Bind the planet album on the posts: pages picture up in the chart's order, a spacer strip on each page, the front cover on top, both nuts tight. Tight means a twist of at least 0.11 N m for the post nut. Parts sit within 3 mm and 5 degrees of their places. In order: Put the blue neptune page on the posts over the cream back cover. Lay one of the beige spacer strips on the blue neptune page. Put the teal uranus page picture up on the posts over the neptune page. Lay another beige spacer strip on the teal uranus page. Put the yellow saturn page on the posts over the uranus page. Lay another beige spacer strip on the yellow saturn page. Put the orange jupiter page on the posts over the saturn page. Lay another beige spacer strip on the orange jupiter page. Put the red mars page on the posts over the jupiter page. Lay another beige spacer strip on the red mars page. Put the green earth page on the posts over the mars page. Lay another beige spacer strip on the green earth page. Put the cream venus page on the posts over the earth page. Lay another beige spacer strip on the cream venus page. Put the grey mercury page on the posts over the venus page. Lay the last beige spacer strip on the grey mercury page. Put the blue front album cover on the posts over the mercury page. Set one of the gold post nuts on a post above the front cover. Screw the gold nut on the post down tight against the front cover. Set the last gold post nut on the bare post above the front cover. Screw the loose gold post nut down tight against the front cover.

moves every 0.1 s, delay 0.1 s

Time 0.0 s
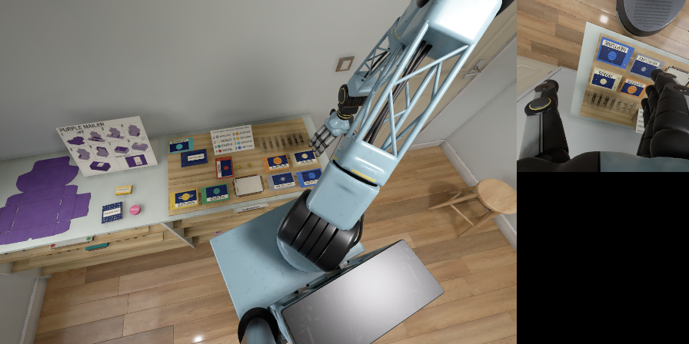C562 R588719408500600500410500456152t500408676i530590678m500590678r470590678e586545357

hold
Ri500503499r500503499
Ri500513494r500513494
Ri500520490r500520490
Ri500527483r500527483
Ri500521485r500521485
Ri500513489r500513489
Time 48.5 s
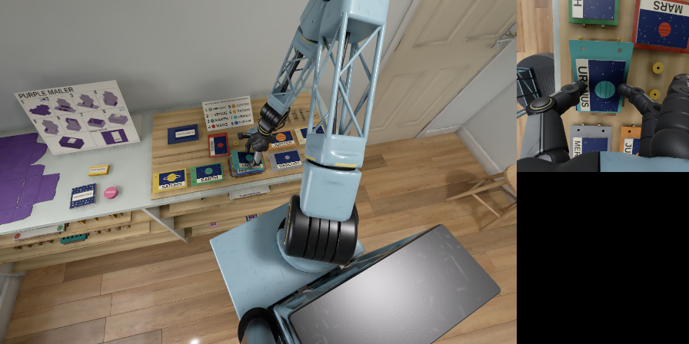C562 R491723390463593492480500598056t500458676i530618663m500537678r470618663e547548376

R501498500i500499501r500499501
R501496500
R502495500i500499501r500499501
R503494500500500499500
R506491501501500495500
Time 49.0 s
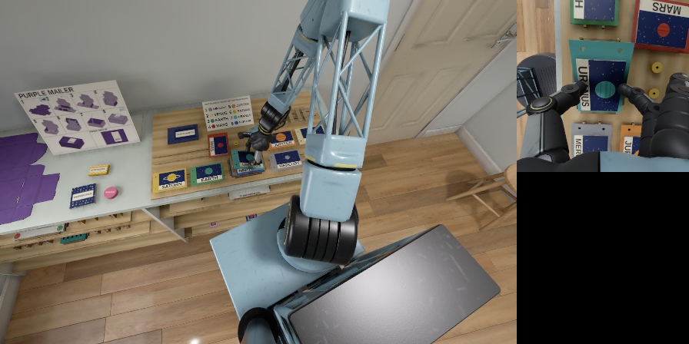C562 R491721390463593492480500598056t500458676i530615665m500538678r470615665e546547375

R508489501502500491500e464479484
R507487500502500489500e457478480
R508487500502500489500e454479478
R508488501502500489500e452482477
R506491500502500489500
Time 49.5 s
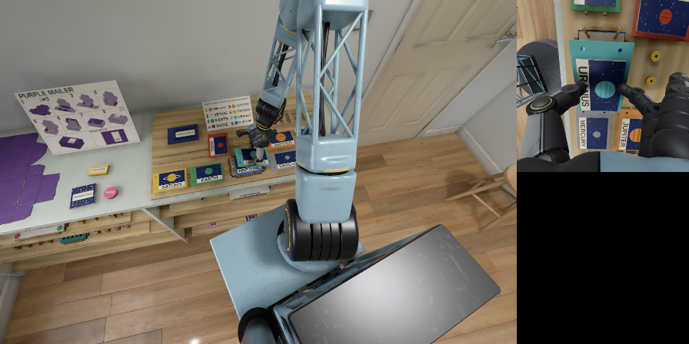C562 R496715390480598496481501598056t500458676i530615666m500538678r470614666e526536364

R504493500502499490500
R503493500502499490500
R503493500502500490500e456494480
R502494500503500490500e459496481
R502496500502500493500e470498486
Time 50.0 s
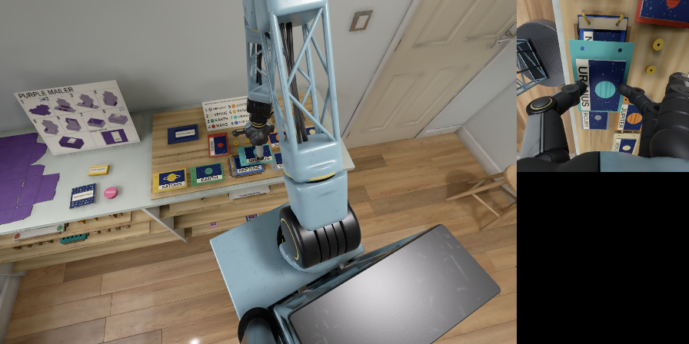C562 R499711390495600499481500598056t500458676i530615666m500538678r470614666e509532357

Re484500493
hold
R501500500500500499500
R500500500
hold
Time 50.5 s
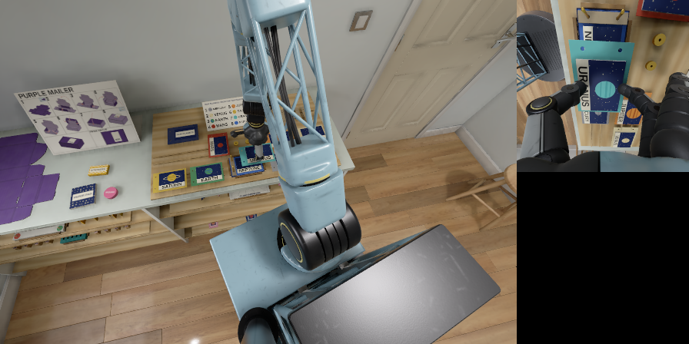C562 R499711390500600500481500598056t500458676i530615666m500538678r470614666e501532353

hold
R496501499
R490501498
R482503496
R476504495
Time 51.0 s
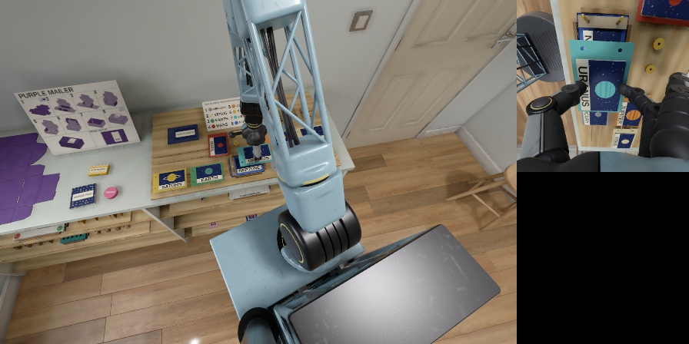C562 R496711390500600500481500598056t500458676i530615666m500538678r470614666e499532353

R475504495500499500500
R478503496
R487503498
R496504499
R500505500
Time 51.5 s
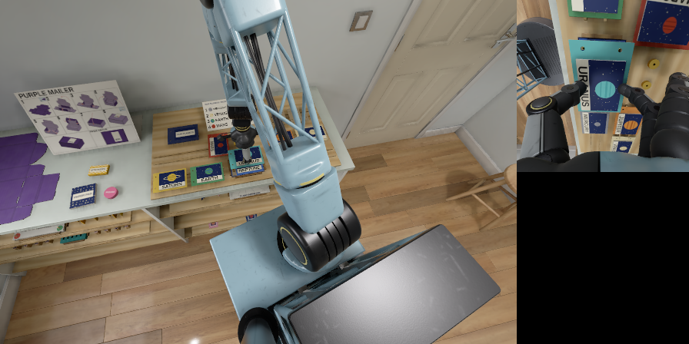C562 R486713388500600500480500598056t500458676i530615666m500538678r470614666e491534351

R501506500
R500507500
R500507500
R501507500
R501506500
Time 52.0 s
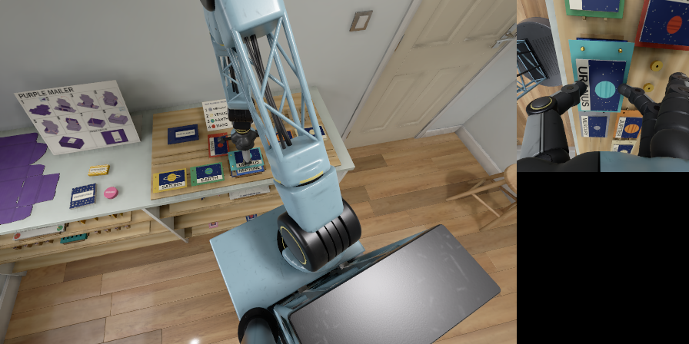C562 R486717388500600500480500598056t500458676i530615666m500538678r470614666e491537354

R500504500
hold
hold
hold
R500511500
R500521500t500502499i500503497m500498499r500503497
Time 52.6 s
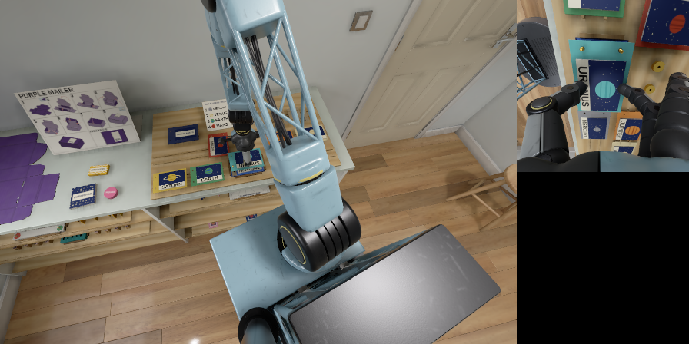C562 R486718388500600500480500598056t500458676i530615666m500538678r470614666e491538356

R501524500t500497500i500506495m500504500r500506495
R501519500t500495500i500508493m500507500r500508493
R500510499i500508493r500508493
R500502500
R500495500
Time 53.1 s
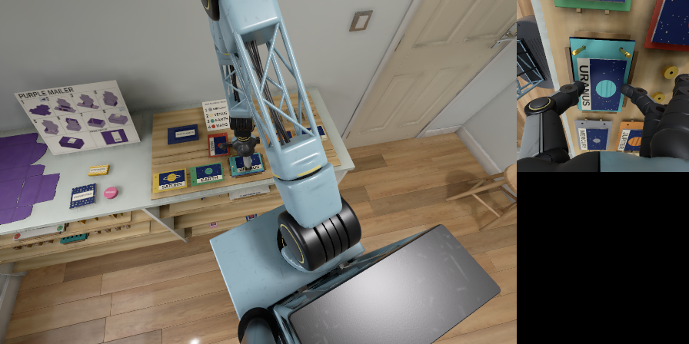C562 R486728388500600500480500598065t500455676i530622659m500543678r470622659e491545364

R500490500
R500487500
R500486500
R500490500
R500496500
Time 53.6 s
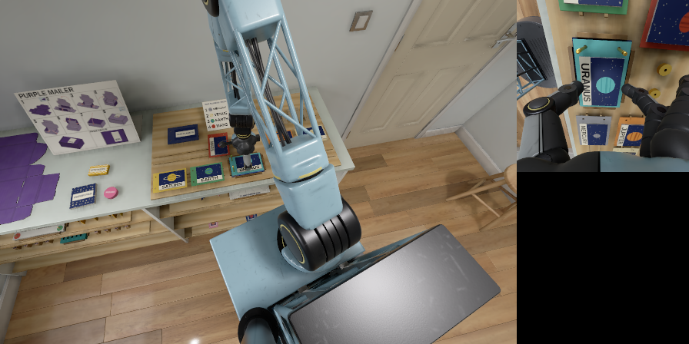C562 R487723388500600500480500598067t500454676i530624657m500544678r470624657e491541360

hold
hold
R506500507t500498500m500502500
R514501514t500495500m500505500
R522502522t500491500m500508500
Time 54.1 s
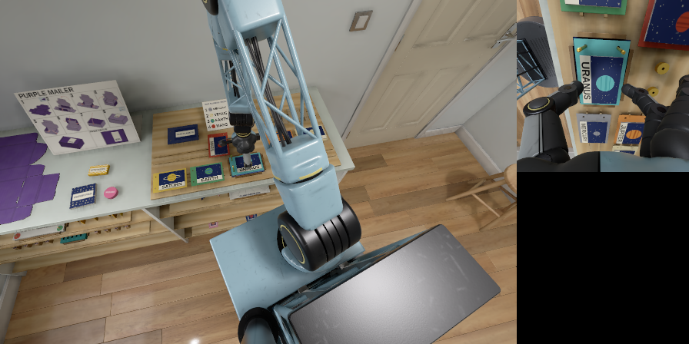C562 R487722389500600500480500598068t500453676i530624657m500545678r470624657e492541360

R527501527t500489500m500510500
R531501532t500488500m500511500
R535501537t500488500m500512500
R540502541t500488500m500512500
R543502544t500487500m500511500
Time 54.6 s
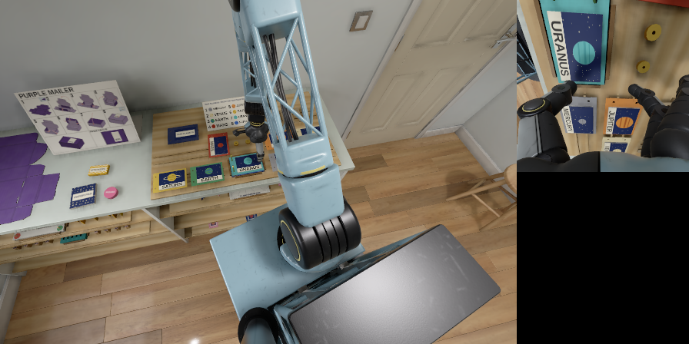C562 R502723404500600500480500598096t500439676i530624657m500559678r470624657e502544367

R544502546t500488500m500511500
R545502547t500488500m500511500
R546502548m500511500
R547502548t500491500m500511500
R546502547t500487500m500511500
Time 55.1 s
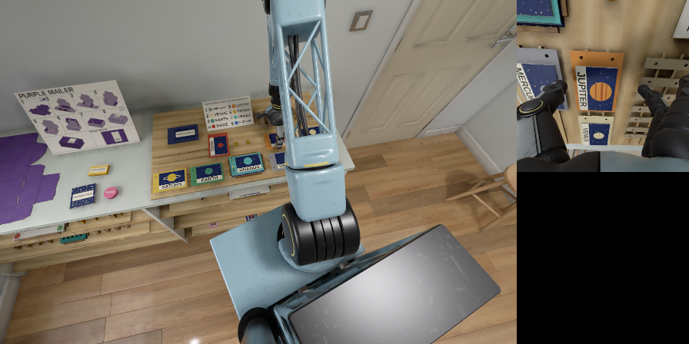C562 R525724428500600499480501598131t500423676i530624657m500577678r470624657e518551378

R545502546t500490501m500510500
R543501545
R541502543t500496499m500502500e521522515
R538502539t500497499e518522514
R533502535
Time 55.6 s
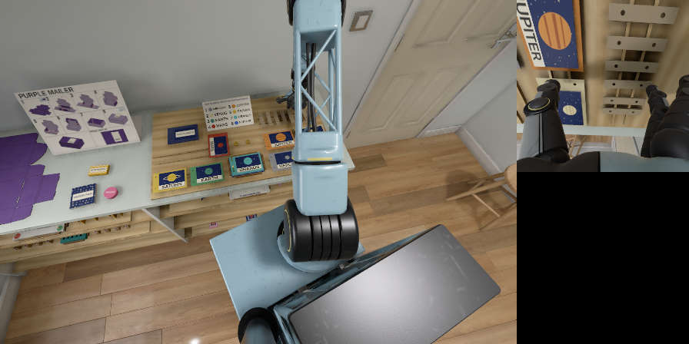C562 R549725452500600499480501598152t500410677i530624657m500591678r470624657e532562387

R529501530
R524501525
R518501519
R512501513
R506500506
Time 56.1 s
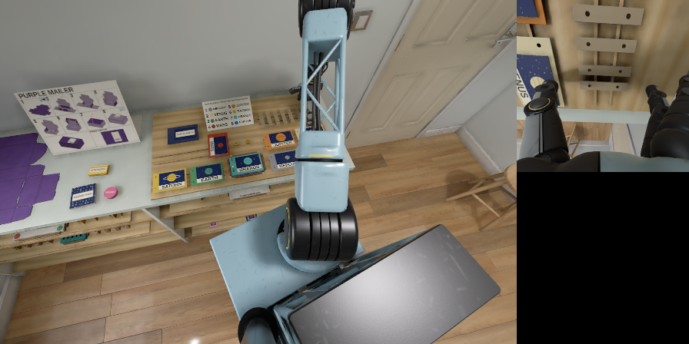C562 R563726467500600499480501598152t500407676i530624657m500590678r470624657e540572392

hold
hold
R499504500t500502500m500498500
R500508501t500505500m500495500
R500510500t500508500m500492500
